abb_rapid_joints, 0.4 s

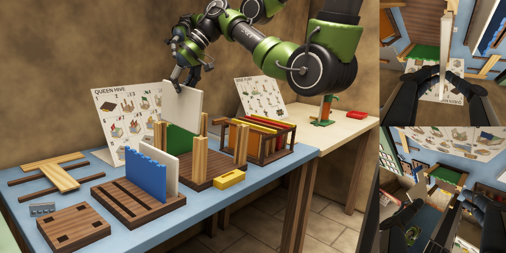R joints 17 50 40 69 -112 100, 657 -237 369, -27 50 -82, -14 -86 -48, 75, tips 0 -46 146, 12 46 147, -12 46 147. L joints -31 2 114 -39 -96 -84, 511 37 307, 35 -23 -91, 40 91 -8, 5, tips 0 11 145, 12 -11 146, -12 -10 147. Torso joints 815. Base. Camera 114 828 455, 40 -87 -29, -90 -43 3
T_ROB_R: MoveAbsJ [16.8,49.6,39.7,69.4,-112.3,99.6], vmax, fine, tool0;
T_ROB_R: g_MoveTo 74.9;
T_ROB_R: Set_thumb [0.0,-46.5,145.9];
T_ROB_R: Set_index [11.5,45.5,146.9];
T_ROB_R: Set_middle [-11.5,45.5,146.9];
T_ROB_L: MoveAbsJ [-31.4,1.8,113.6,-38.9,-95.8,-83.6], vmax, fine, tool0;
T_ROB_L: g_MoveTo 4.6;
T_ROB_L: Set_thumb [0.0,11.1,144.7];
T_ROB_L: Set_index [11.5,-10.7,146.3];
T_ROB_L: Set_middle [-11.5,-10.5,146.7];
Set_torso [814.9];
Set_base [0.0,0.0,0.0];

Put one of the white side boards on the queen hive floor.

T_ROB_R: g_MoveTo 75.2;
T_ROB_R: Set_thumb [0.0,-46.7,145.9];
T_ROB_R: Set_index [11.5,46.2,146.9];
T_ROB_R: Set_middle [-11.5,46.2,146.9];
T_ROB_L: MoveAbsJ [-31.3,0.4,112.3,-38.5,-93.5,-81.8], vmax, fine, tool0;
T_ROB_L: g_MoveTo 0.0;
T_ROB_L: Set_thumb [0.0,-2.9,138.1];
T_ROB_L: Set_index [11.5,1.1,141.6];
T_ROB_L: Set_middle [-11.5,2.0,141.7];
